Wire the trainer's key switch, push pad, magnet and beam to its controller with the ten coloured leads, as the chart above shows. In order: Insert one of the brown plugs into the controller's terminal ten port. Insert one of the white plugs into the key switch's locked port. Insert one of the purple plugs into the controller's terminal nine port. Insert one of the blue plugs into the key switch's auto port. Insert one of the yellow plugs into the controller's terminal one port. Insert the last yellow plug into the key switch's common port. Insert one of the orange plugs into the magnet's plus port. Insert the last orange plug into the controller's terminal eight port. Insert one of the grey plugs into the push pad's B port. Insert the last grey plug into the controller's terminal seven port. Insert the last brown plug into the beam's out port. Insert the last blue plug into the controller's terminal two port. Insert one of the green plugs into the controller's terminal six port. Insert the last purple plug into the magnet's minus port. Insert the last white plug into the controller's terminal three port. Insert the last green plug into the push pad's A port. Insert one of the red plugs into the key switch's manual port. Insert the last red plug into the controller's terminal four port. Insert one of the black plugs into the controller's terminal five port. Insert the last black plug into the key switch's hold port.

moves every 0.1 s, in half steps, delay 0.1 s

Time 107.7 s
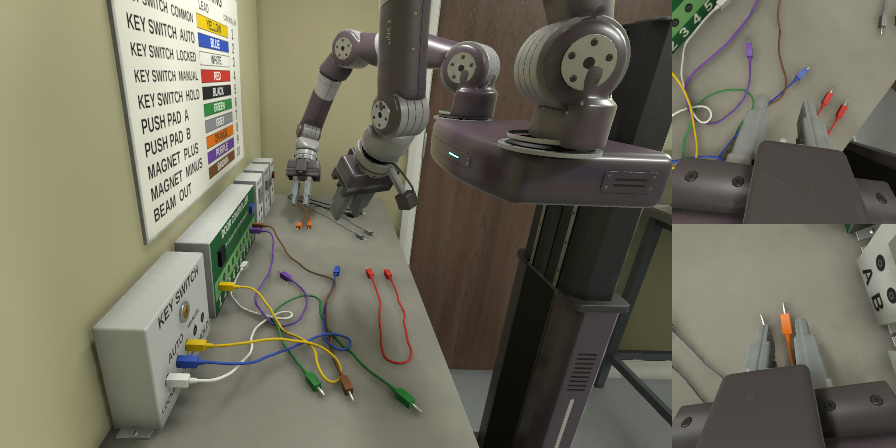C521 R474589518492582443401500515023e509484527 L503559421471581550587500550031e526443390

R499532492
R502520498
R504512498
R502512498
R502510498
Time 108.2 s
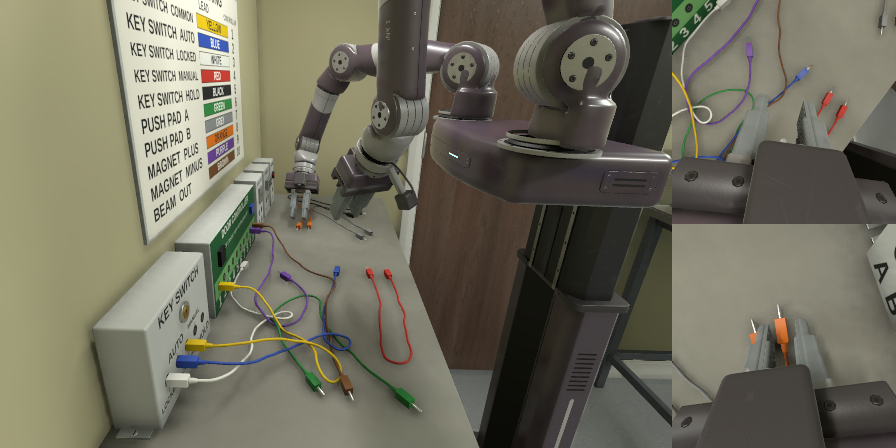C521 R473597516491582443401500515023e508492527 L503559421471581550587500550031e526443390

R502508498
R502506498
R502504498500500500477
R506502500
R508498497
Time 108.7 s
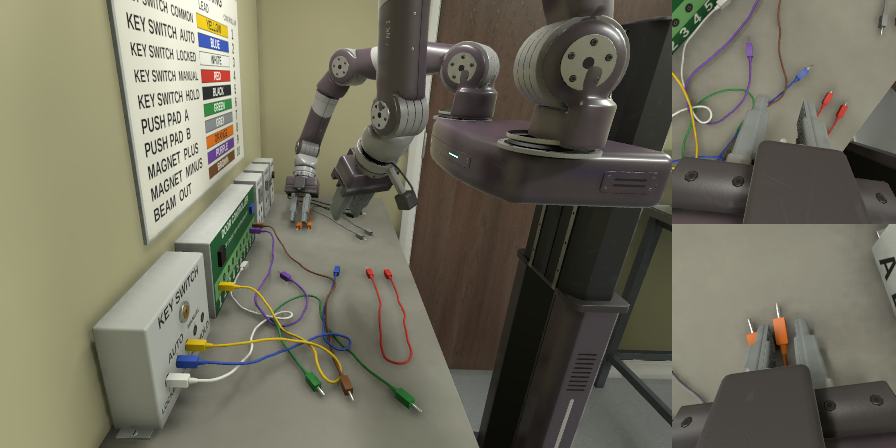C521 R473600516491582443401500515019e508494527 L502559421471581550587500550031e526443390

R508498497
hold
hold
hold
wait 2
R500466500500506502500
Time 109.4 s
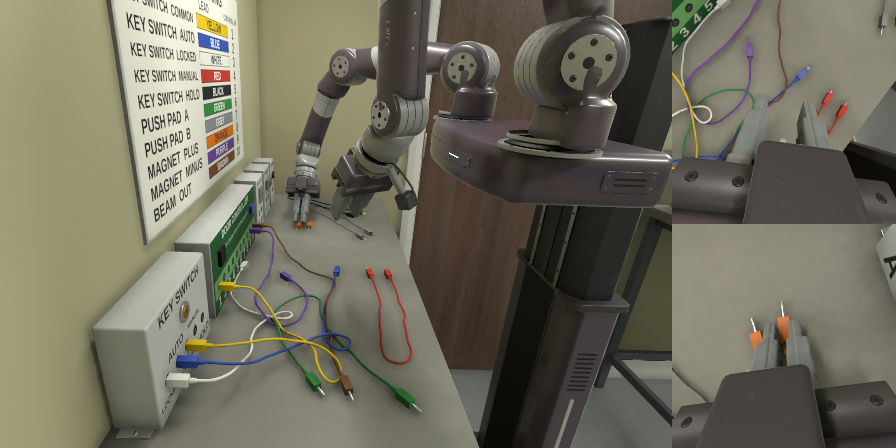C521 R474600516491582443401500515011e508494527 L502559421471581550587500550031e526443390

R500432504500514502500
R499410514500532500500
R498408522500552498500
R496422530498566498500
R497446532498572500500
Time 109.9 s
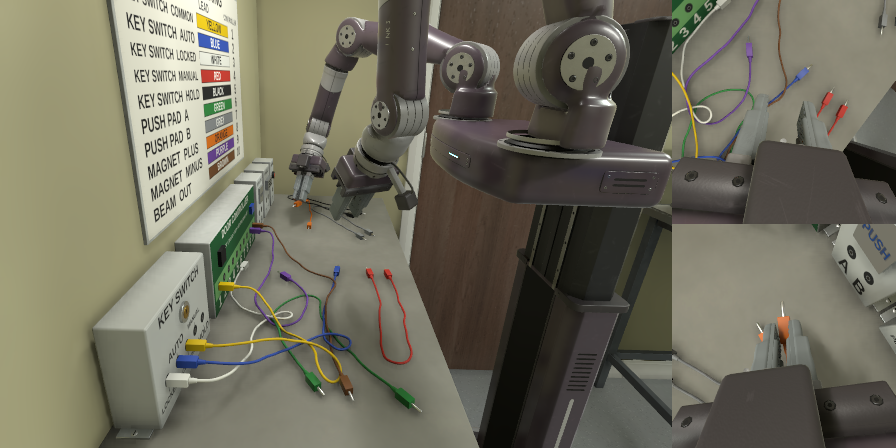C521 R474580521472582450413500549011e514472529 L503559421471581550587500550031e526443390

R497464534498572502500
R497470538500572502500
R499478538500572500500
R499486540500574500500
R489494541500572500500
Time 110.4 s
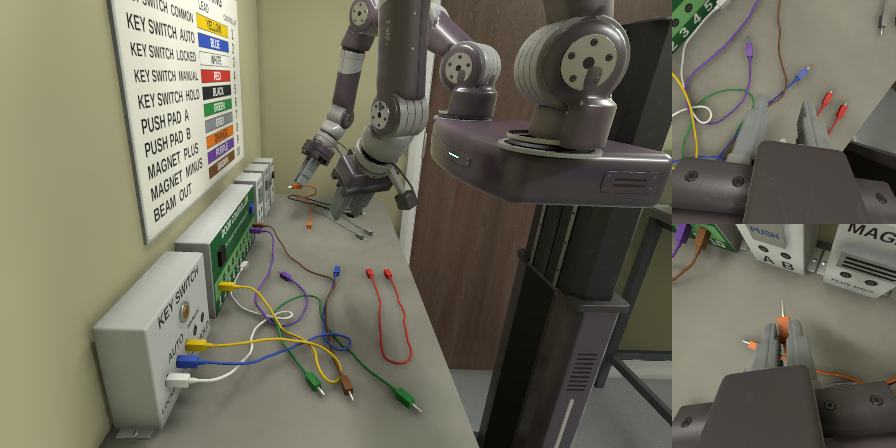C521 R473574530447581474456500590011e519463529 L502559421471581550587500550031e526443390

R475498538502570500500
R456504528502550500500
R443508515502528502500
R458504505502512502500
R484498499
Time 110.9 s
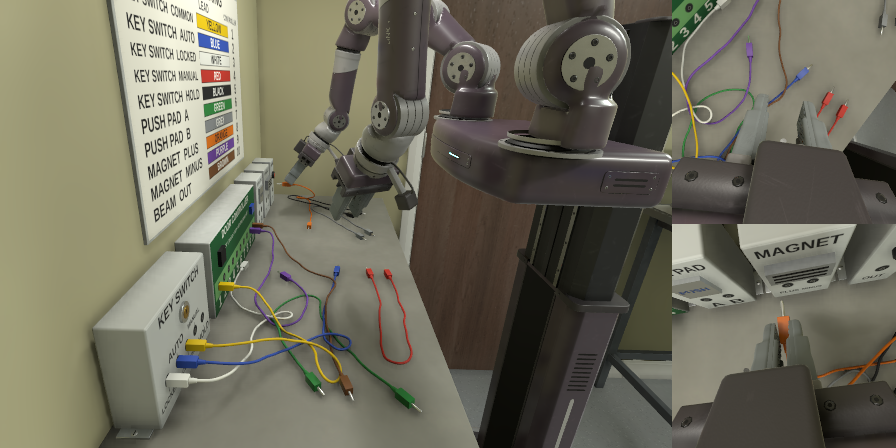C521 R464575537441581499499500600011e516463524 L502559421471581550587500550031e526443390

hold
R502496498500500500500
hold
hold
R498522500
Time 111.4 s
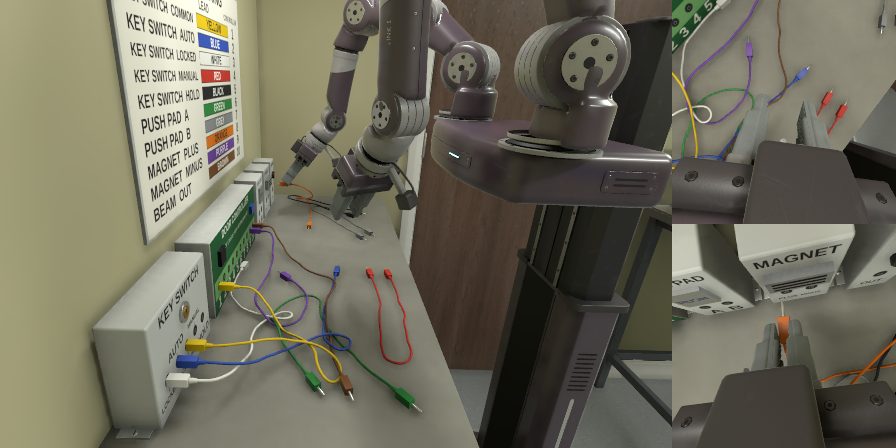C521 R463575537441581500500500600011e515464523 L503559421471581550587500550031e526443390

R496544502500498500500
R492552503500496502500
R488548503
R482538503
R476524502
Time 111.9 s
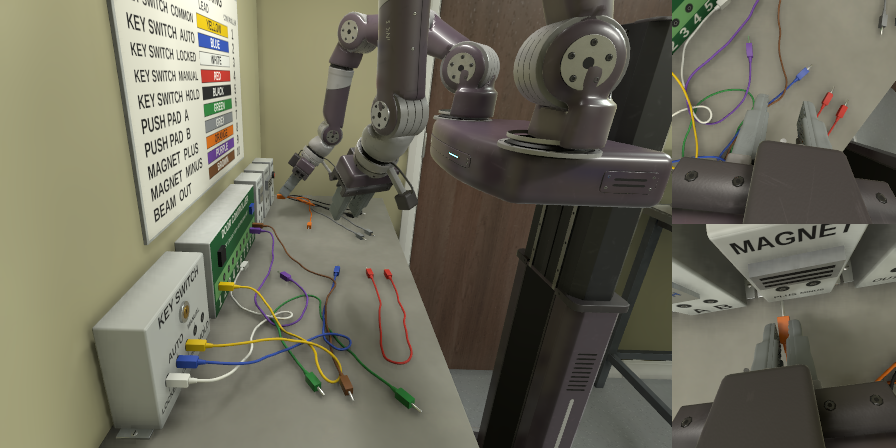C521 R459587538440580499498500600011e512476525 L502559421471581550587500550031e526443390

R476512498
R480504498
R482498497
R480496500
R486496499500498502500
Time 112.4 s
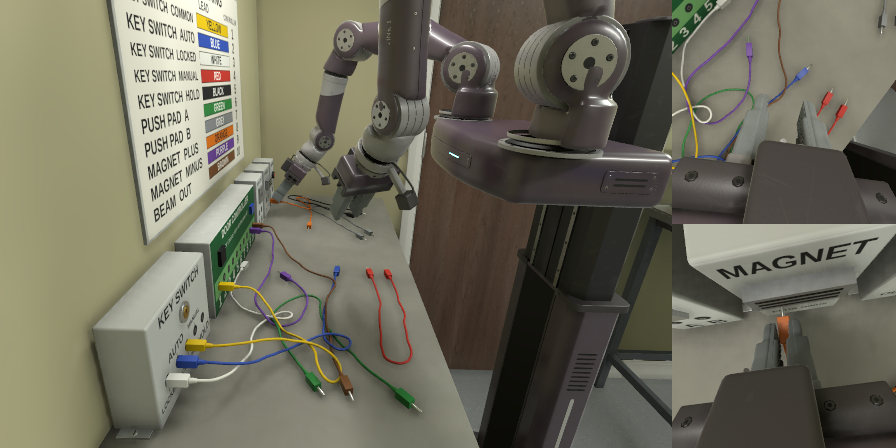C521 R455589538441581499499500600011e510479524 L503559421471581550587500550031e526443390

hold
hold
hold
R494498496
R490498497
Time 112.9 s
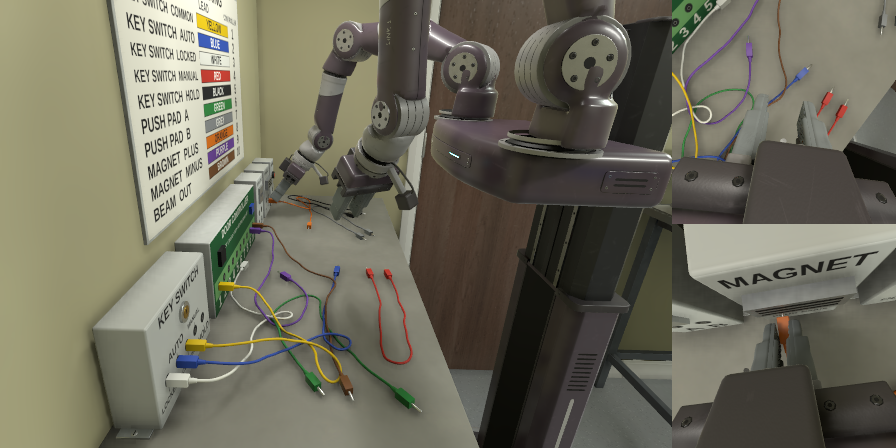C521 R454589539441581499498500600011e509479524 L503559421471581550587500550031e526443390

R484496497
R482496497
R478498498
R480498498
R478498498
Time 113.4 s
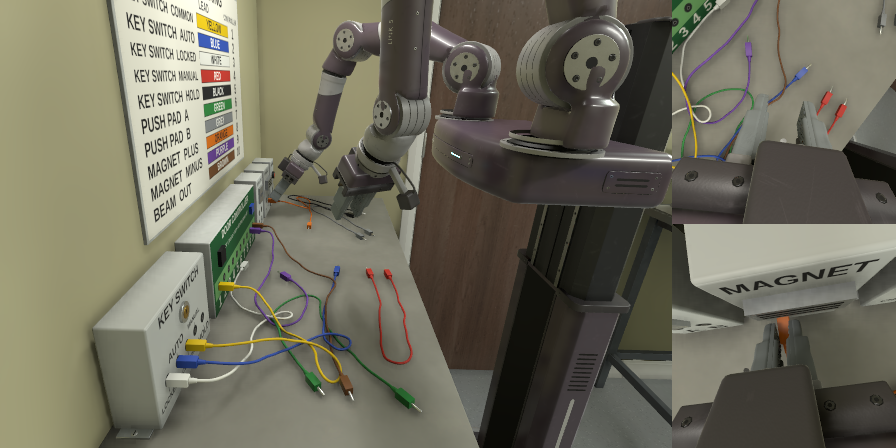C521 R453589539442581499498500600011e509479523 L503558421471581550587500550031e526443390

R478498498
R480500498
R482500497
R478500498
hold
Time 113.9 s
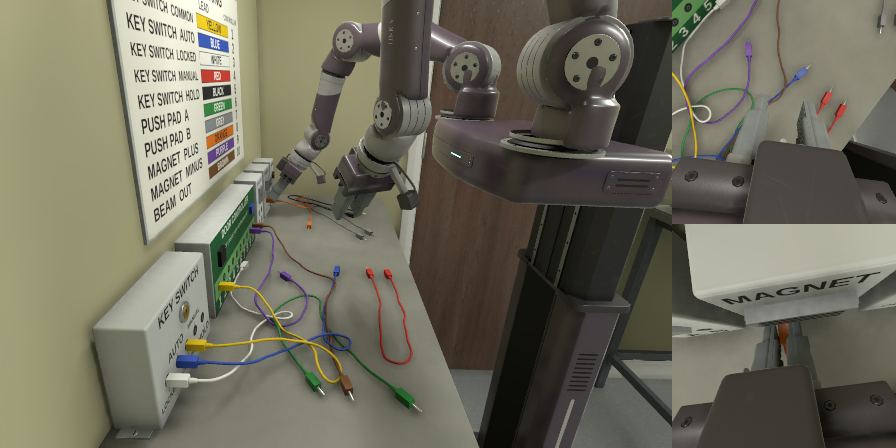C521 R452589539442581499498500600011e508480523 L503558421471581550587500550031e526443390

R476500498
hold
R478498498
hold
hold
R488498497
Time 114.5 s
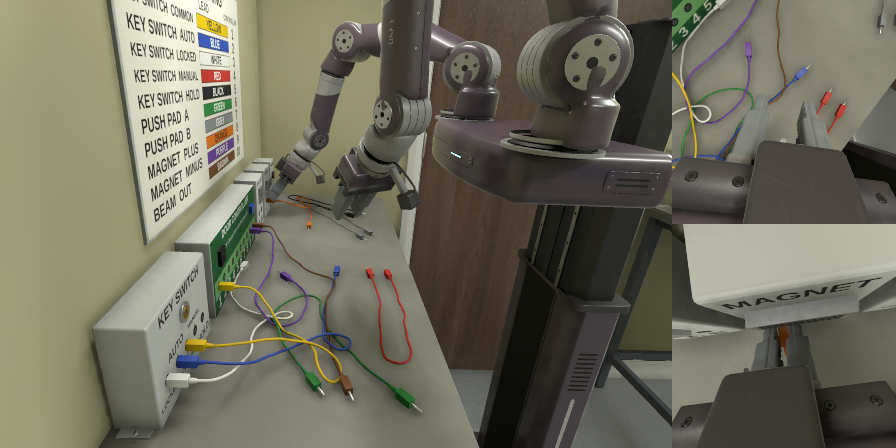C521 R451589539442582499498500600011e508480522 L503558421471581550587500550031e526443390

R496498496500498506510
R498498496
hold
hold
hold
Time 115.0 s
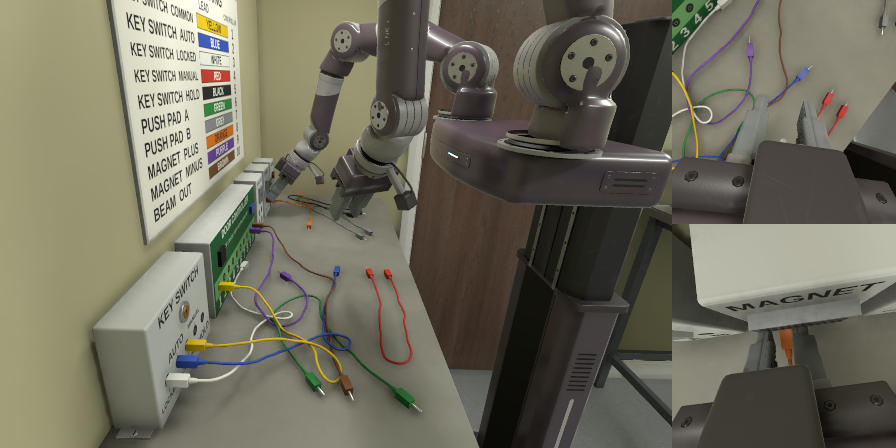C521 R450589538440580499498500600021e508480523 L502559421471581550587500550031e526443390

R502500498500500500500
hold
hold
hold
R516480499
R534460497500498500500
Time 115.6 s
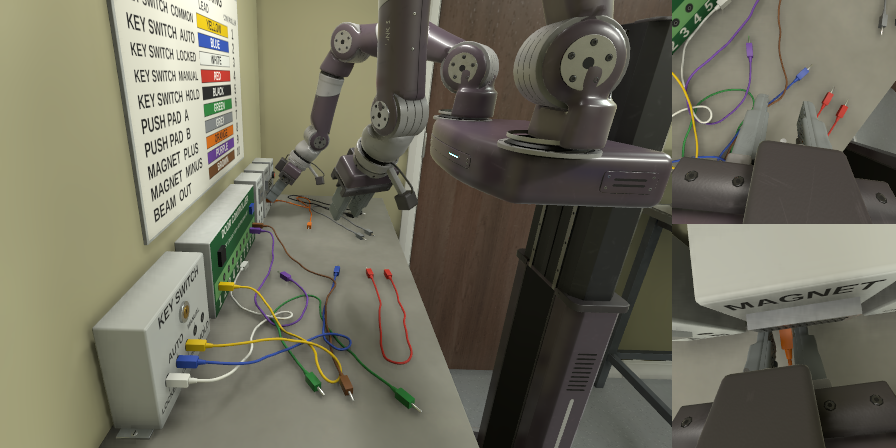C521 R451589538440580499498500600021e508480523 L502559421471581550587500550031e526443390

R558442495500492500500
R575434490498480500505
R575448480498458500500
R566470471498436498500
R550494468500426498500
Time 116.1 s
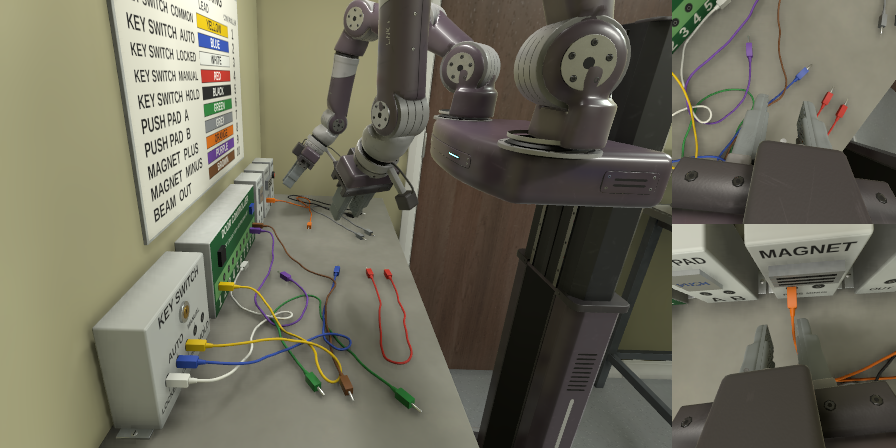C521 R467576536442580487477499597026e518465529 L503559421471581550587500550031e526443390

R542510467500422498504
R538520467498422498500
R540522469498422498500
R542524471500422500500
R540524473500426500500
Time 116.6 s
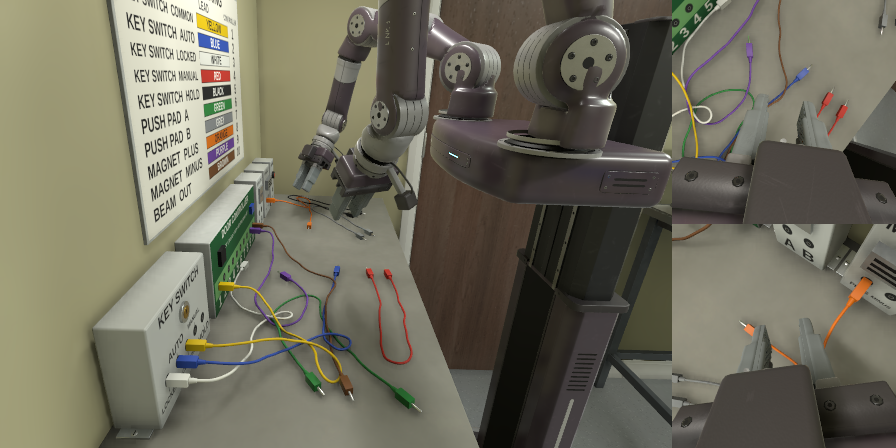C521 R475579529462581456424500565030e518470533 L502559421471581550587500550031e526443390

R534524477500434500500
R527520484500448500500
R515510491502470500500
hold
hold
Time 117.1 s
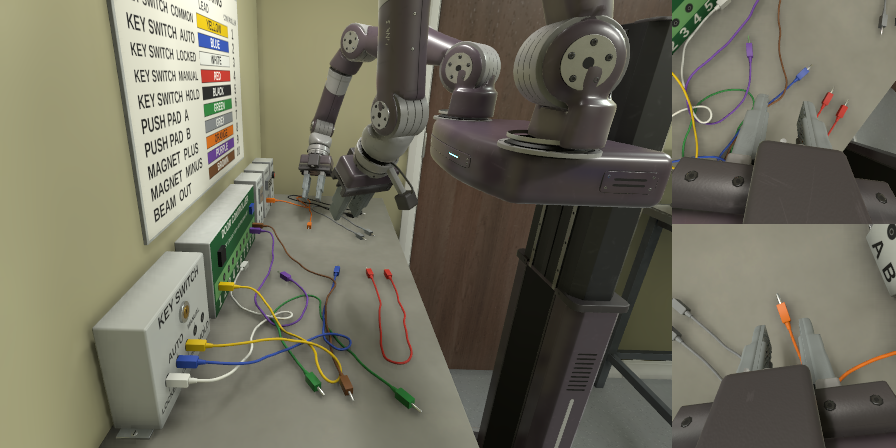C521 R483585524489582444402500519030e515479533 L502559421471581550587500550031e526443390

hold
R502498498
R501510488
R498532470500502500500
R497548464500502500503
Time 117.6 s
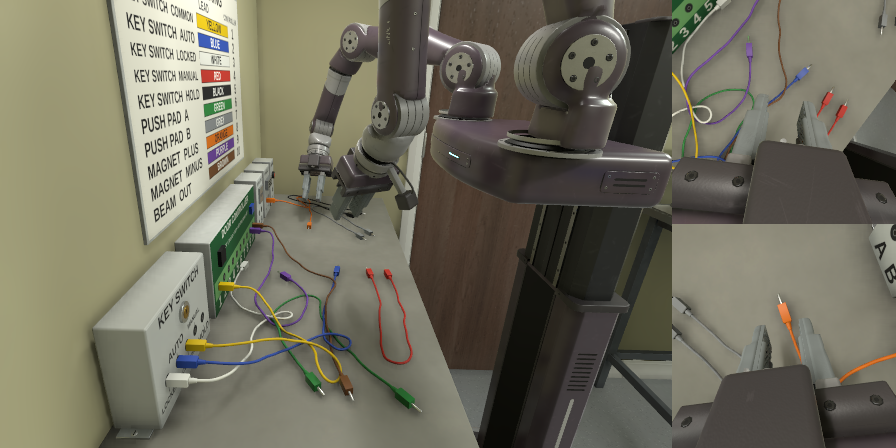C521 R483586523489582444402500518030e514479532 L503559421471581550587500550031e526443390

R498552470500502500500
R499542482
R501530492
R502518498
R502512500
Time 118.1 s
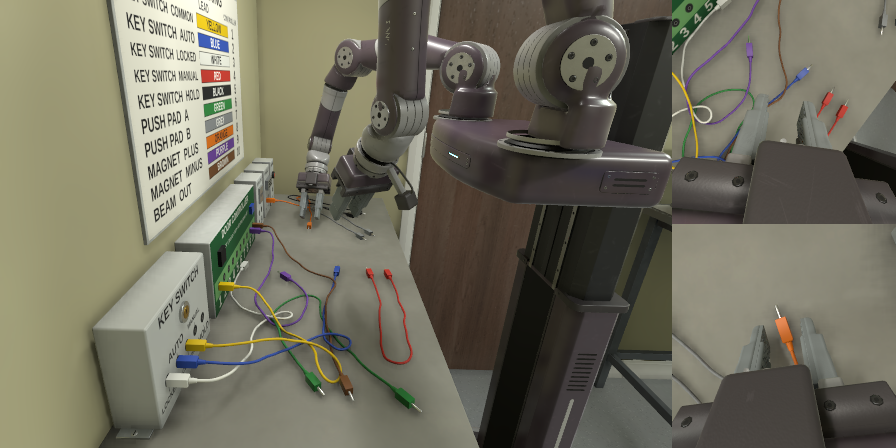C521 R482598518489582443402501519033e511489530 L502559421471581550587500550031e526443390

R502508498500500500483
R502506498
R502504498
R502504498
R502502498
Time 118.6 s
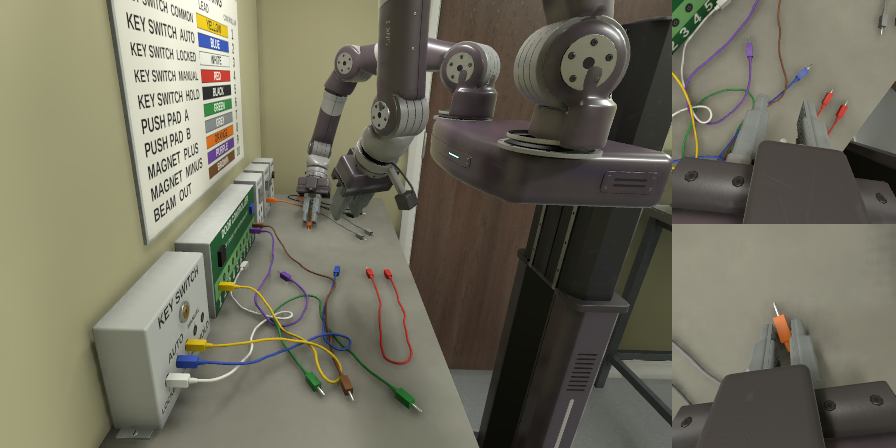C521 R482601518489582443402501519016e511492530 L502559421471581550587500550031e526443390

R502502498
R502502498
R502500498500500502484
hold
hold
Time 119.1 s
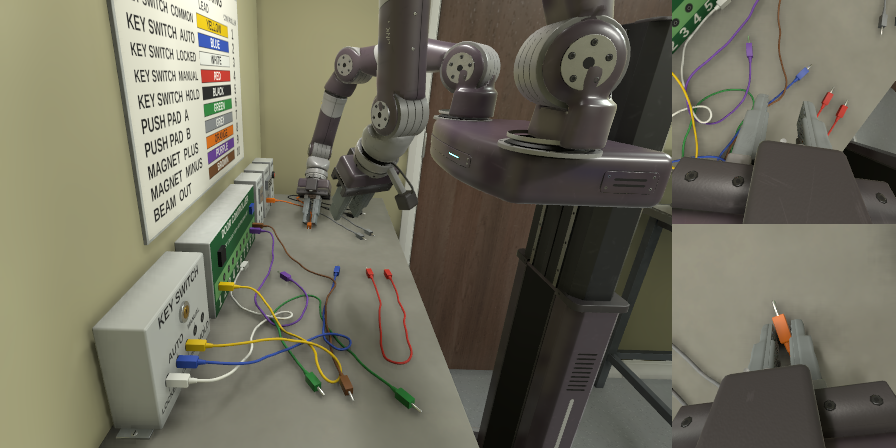C521 R482601518489582443402500519012e511493531 L503559421471581550587500550031e526443390

hold
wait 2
R501464492502506500500
R499430482502512500500
R493410458500528500500
R491410433498546500500
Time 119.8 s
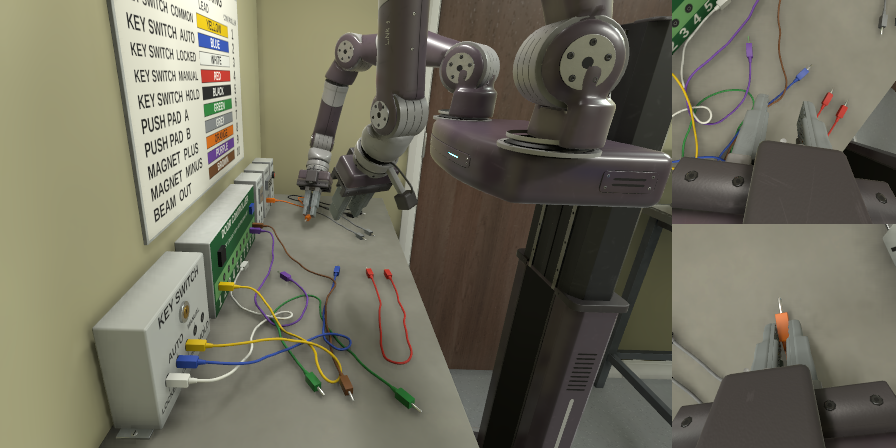C521 R481593515485582445403499526011e511485530 L502559421471582550587500550031e526443390

R487422415498562500500
R486438405496570500500
R488456403498574500500
R490466402500576500500
R493478406500574500500e480476371
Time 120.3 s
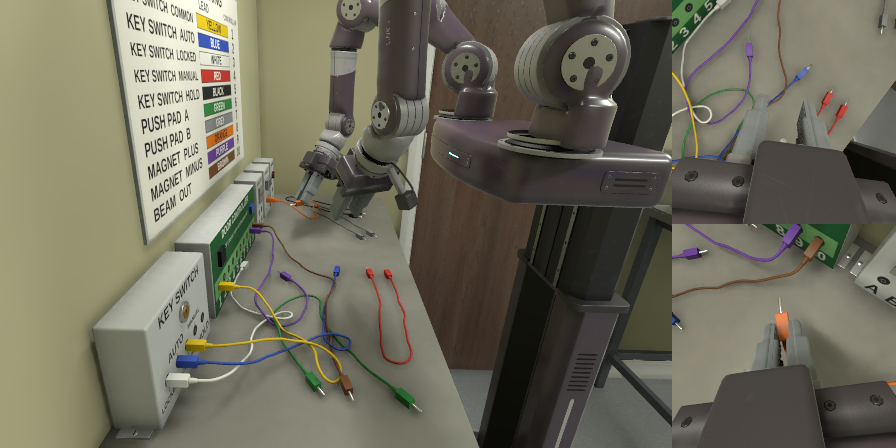C521 R477576489453581465441500580011e510461506 L502559421471582550587500550031e526443390

R491488410500574502500
R479498413502572502500
R466504420504568502500
R449508442502548502500
R443508464500526502500
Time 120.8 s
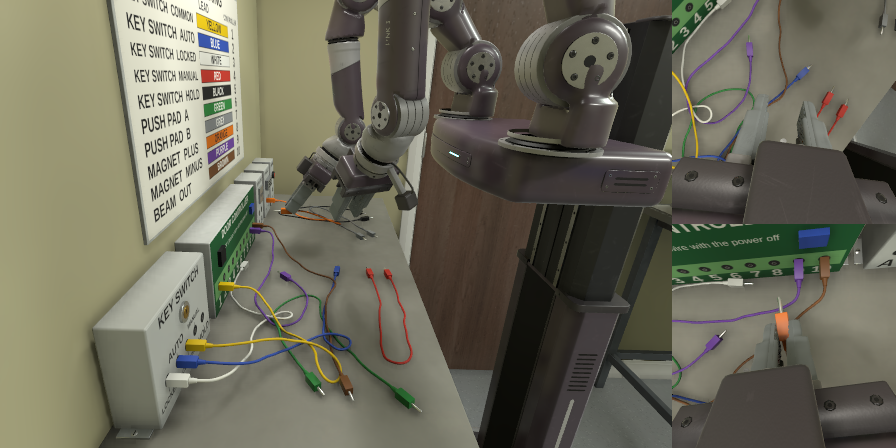C521 R471575469441581496493500600011e507460475 L502559420471581550587500550031e525443390

R463504485498510500500 L502498502
R486500497498504500500
hold
R502498500
hold
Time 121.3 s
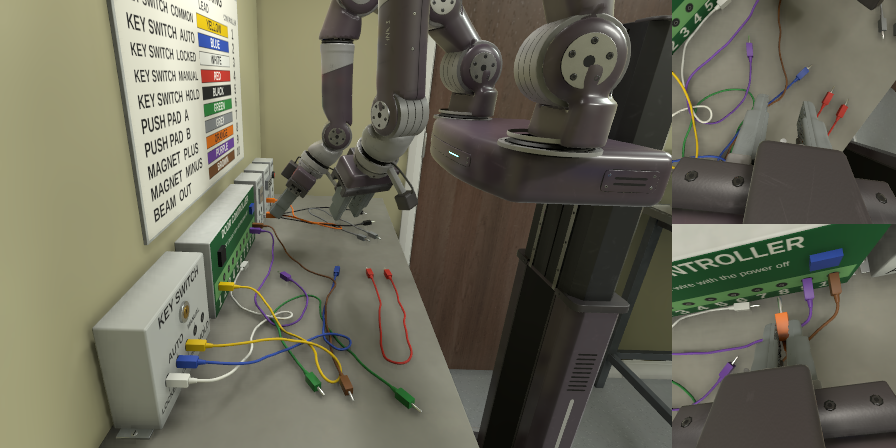C521 R464576466441581500501501600011e506462467 L503559421471581550587500550031e526443390

hold
hold
hold
hold
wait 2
R498520502502500500500
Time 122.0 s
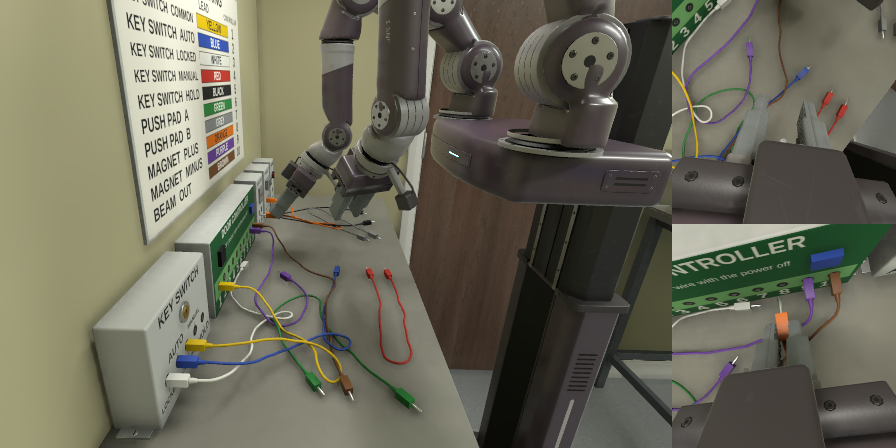C521 R464576466441581500501501600011e506462467 L503559420471581550587500550031e526443390

R494542502
R488554501
R482550501500502502500
R478536502
R476522502
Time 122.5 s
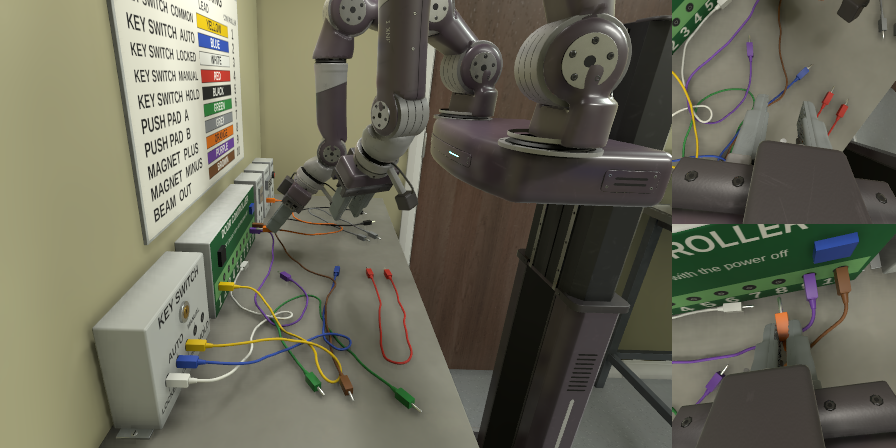C521 R461587466441580501501500600011e503472466 L502559420471581550587500550031e526443390

R478512500
R480506500
R482500499
R484498499
R488496501
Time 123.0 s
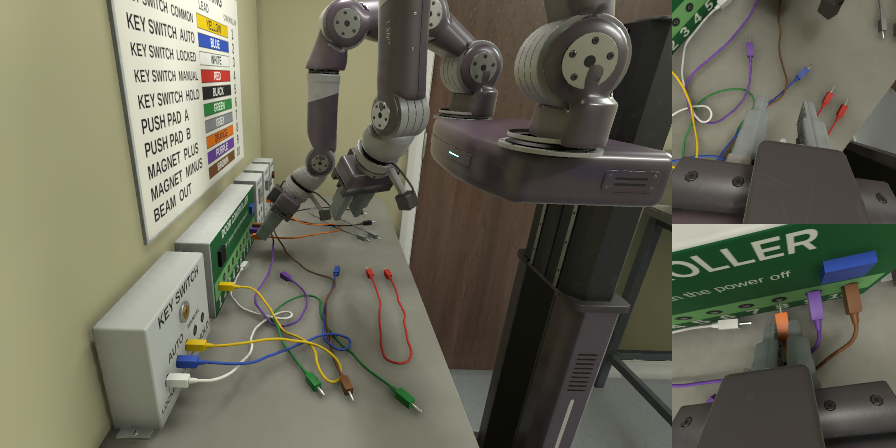C521 R455590467441580501501499600011e501476467 L503559420471581550587500550031e526443390

hold
hold
hold
hold
hold
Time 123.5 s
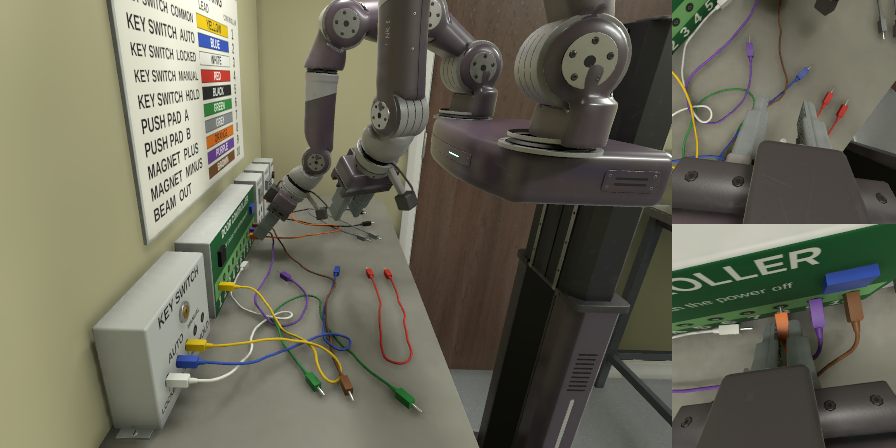C521 R453590467441581501501500600011e500476467 L502559420471581550587500550031e526443390

hold
R494498500
R488498499
R484498499
R480498500
R478498500
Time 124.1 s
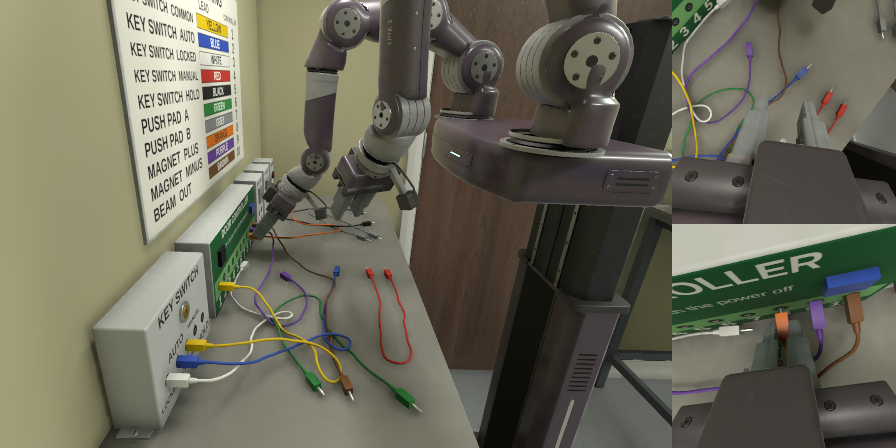C521 R453590467441581501502499600011e500477467 L503558420471581550587500550031e525443390

R476498500
R480498500
R478498500
R474498500
hold
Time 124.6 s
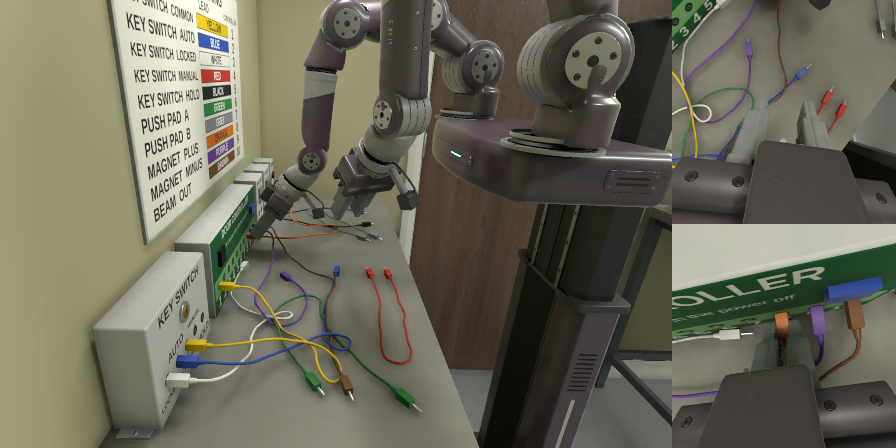C521 R452590467442582501501499600011e500477468 L503558420471581550587500550031e525443390

R472498500
R470498498
hold
hold
R482498499498500506500
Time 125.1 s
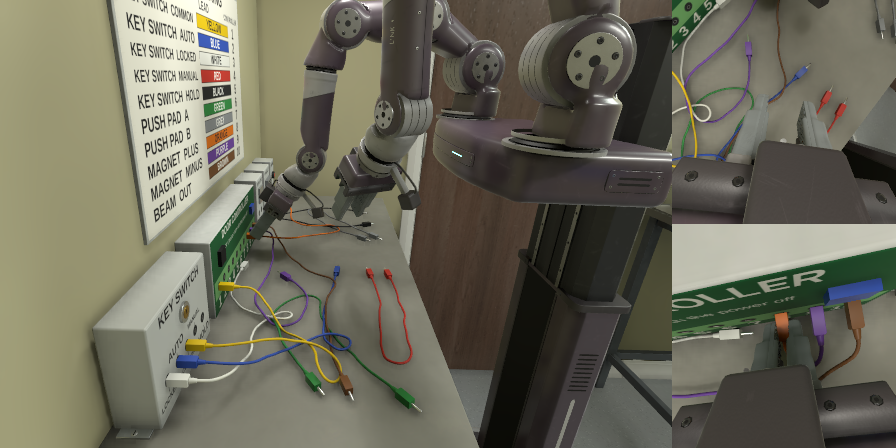C521 R451590467443582501501499600011e500477468 L504558420471581550587500550031e525443390

R490498499498500506510
R494498498
hold
hold
hold
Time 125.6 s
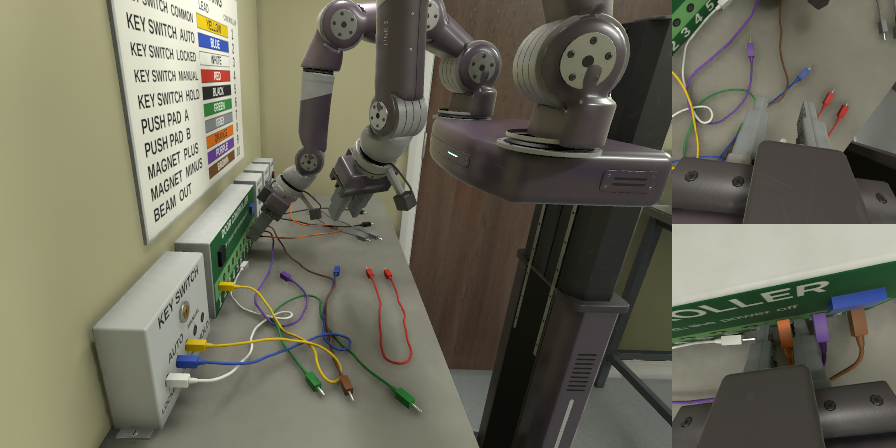C521 R450590466441581501501500600021e500477468 L502559420471581550587500550031e525443390

hold
hold
hold
hold
hold
